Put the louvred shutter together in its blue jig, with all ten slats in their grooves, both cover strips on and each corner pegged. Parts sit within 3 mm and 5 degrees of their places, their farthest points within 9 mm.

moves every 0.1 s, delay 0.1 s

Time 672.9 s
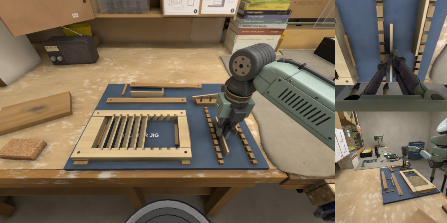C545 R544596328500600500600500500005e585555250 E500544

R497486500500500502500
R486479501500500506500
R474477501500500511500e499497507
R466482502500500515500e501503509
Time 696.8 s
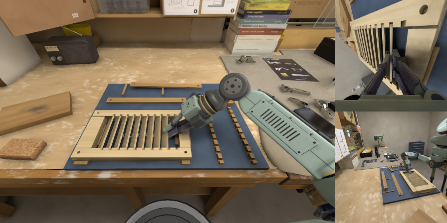C545 R498597331429571499571571500006e587577257 E500544

hold
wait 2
R505495500
R509488500
R510477502500502499500e500487497
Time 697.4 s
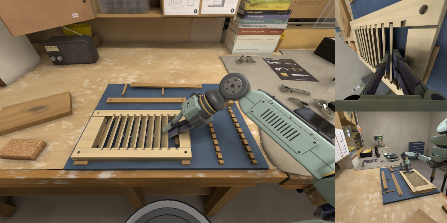C545 R499597331429571499571571500010e588577256 E500544

R508471505500504498504e499477498
R510476511500508495500e498471497
R514484517500513493500
R517492522499516491500
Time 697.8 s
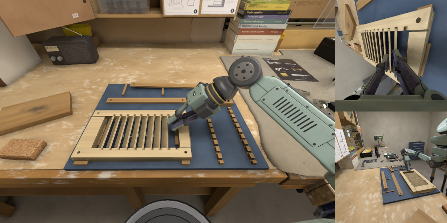C545 R503587333432573503573568496013e587569255 E500544

R517496522498517491500e495471496
R518499522498517491500e493469497
R518500522498517491500e492469498
R518500522497517491500
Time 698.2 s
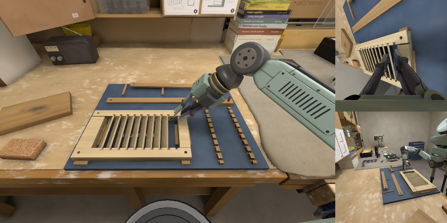C545 R510585342444581516578558477014e585557254 E500544

R517500521496517491500e493479508
R518500521496517491500e494486513
R518500521496517492500e495491516
R518501521495517492500e495493519
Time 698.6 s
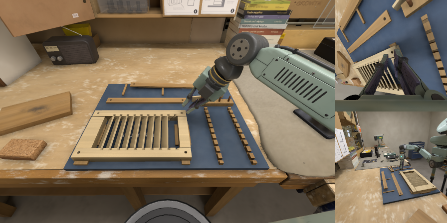C545 R518585350459588523576547455014e582548257 E500544

R517501521494517492500e495494522
R517500521494517492500e494495524
R518500521494517493500e493496525
R518500521493517493500e493498526
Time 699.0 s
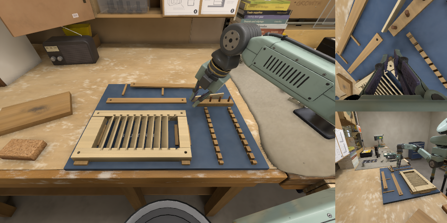C545 R525585359475594523568534435014e580546266 E500544

R517500521493516494500e492499528
R517501520493516494500e492502529
R517501520492517494500e491504530
R517501520492517495500e490505530
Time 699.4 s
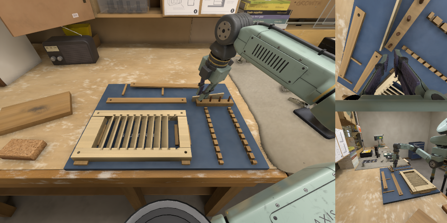C545 R532585368488598518552521418014e577546277 E500544

R517502521492517496500
R517504520492516496500
R516505519492516496500
R513508515493513498500
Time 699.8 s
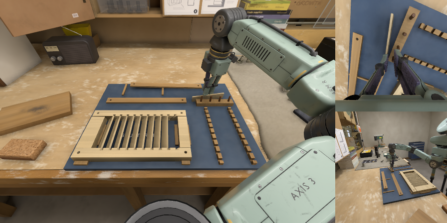C545 R539586376497600507532508406014e572546289 E500544

R509510511495509499500
R504507506
hold
hold
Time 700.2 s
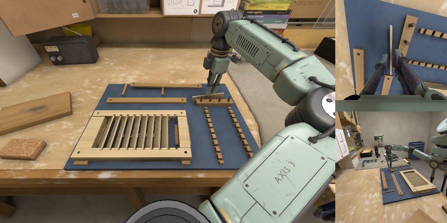C545 R543589381499600500519500402014e568547296 E500544

hold
R501506500
R501512499
R501516499e503504498
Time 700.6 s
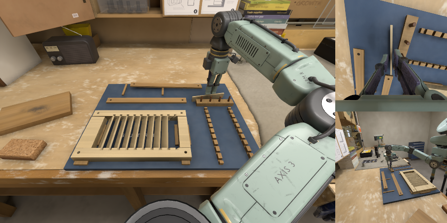C545 R543590381500600500519500402014e568547296 E500544

R500514500
hold
R499503500
R500500500
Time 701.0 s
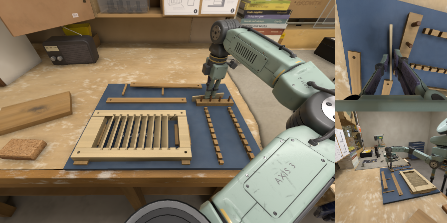C545 R543595381500600500519500402014e569549295 E500544

R500500500500500499486
hold
R500500500500500500500
R500500500
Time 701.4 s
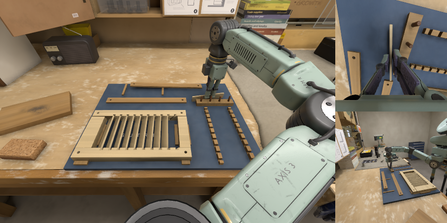C545 R543595381501600500519500402008e569548295 E500544

hold
hold
hold
hold
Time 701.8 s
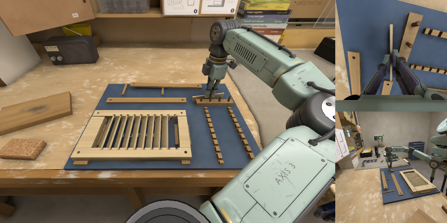C545 R543595381500600500519500402005e569549295 E500544

R500492500
R499482499
R497468495502496501500
R495462491504492501500e500483488
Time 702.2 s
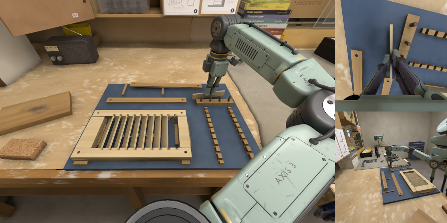C545 R543590380500600500519500402005e569547295 E500544

R492464485507488502500
R489474481508485502500
R488485480508484503500
R488490480508483504500
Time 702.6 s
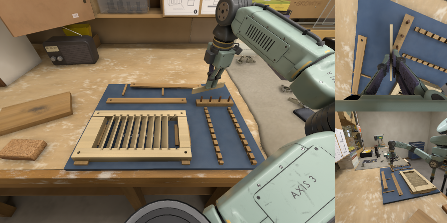C545 R539578374497599510537511408005e571543288 E500544

R488494480508483505500e516513475
R488497479508483506500e515514475
R488499479507483506500
R488500479507483506500
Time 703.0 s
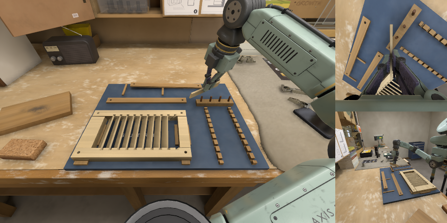C545 R534575366487597520556524421005e577547278 E500544

R488500479507483507500
R487500479506483507500
R487500479506482508500e510526486
R487500479505483508500e508524488
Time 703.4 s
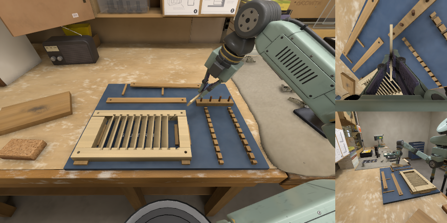C545 R529575357472593525570537440005e583557270 E500544

R488500479505483508500e507526490
R487499479504483508500e506527492
R487500479504483509500e504527495
R488501478503483509500e503529497
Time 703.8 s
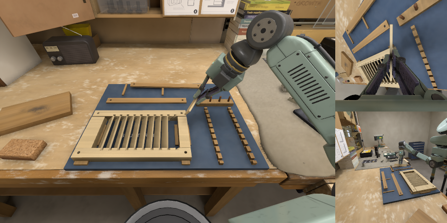C545 R524575348456587523578549461005e586568266 E500544

R488502478503483509500e502529498
R487503479502483509500e501527499
R487506478502482510500e499529502
R488510479501483510500e498530502
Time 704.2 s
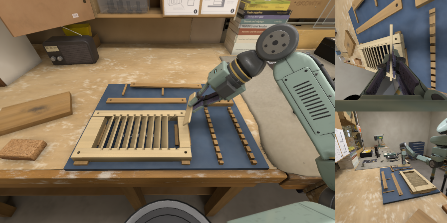C545 R519576339441579514577561483005e587579265 E500544

R489519480501485509500e496535501
R489527482500486507500e496538497
R494526489500491505500e496529496
R497521495
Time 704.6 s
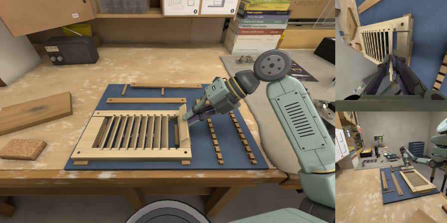C545 R514584331430571501571570499005e585594264 E500544

R500512499
hold
hold
hold
R497502500
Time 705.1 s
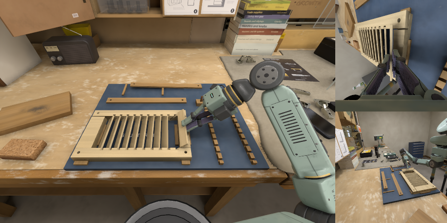C545 R514589331429571500571571500005e584599263 E500544

R495504500
R494505500
R496504500
R497504500
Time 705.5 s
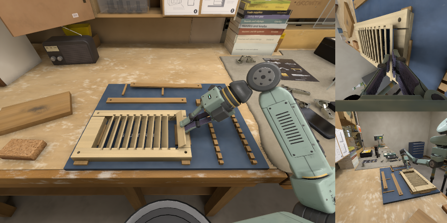C545 R512590331429571500571571500005e584600263 E500544

R498504500
R497504500
R497503500
R497503500
